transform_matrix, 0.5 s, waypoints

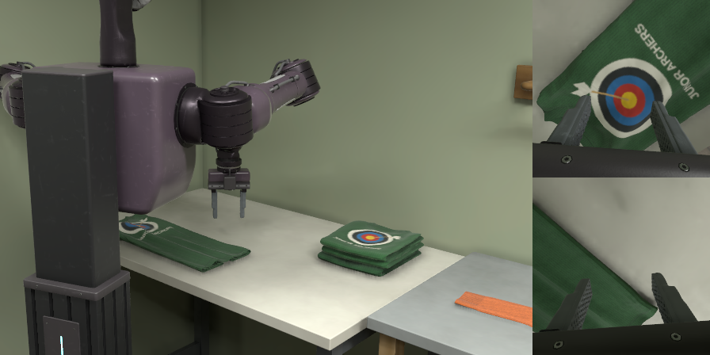R 512 -34 869, 0 0 -100, 47 -88 0, 62. L 505 236 869, 12 -5 -99, -92 -38 -9, 62. Base. Camera -1099 -752 1422, 91 34 -25, 36 -93 2
right matrix: 0.883 0.470 -0.003 0.512 0.470 -0.883 -0.001 -0.034 -0.003 -0.001 -1.000 0.869; gripper: 0.062
left matrix: 0.369 -0.922 0.122 0.505 -0.925 -0.377 -0.053 0.236 0.095 -0.093 -0.991 0.869; gripper: 0.062
base: 0.000 0.000 0.000

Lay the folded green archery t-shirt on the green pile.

right matrix: 0.998 -0.060 0.004 0.523 -0.060 -0.998 0.003 0.070 0.003 -0.003 -1.000 0.855
left matrix: 0.780 -0.590 0.208 0.414 -0.587 -0.805 -0.087 0.176 0.219 -0.055 -0.974 0.855
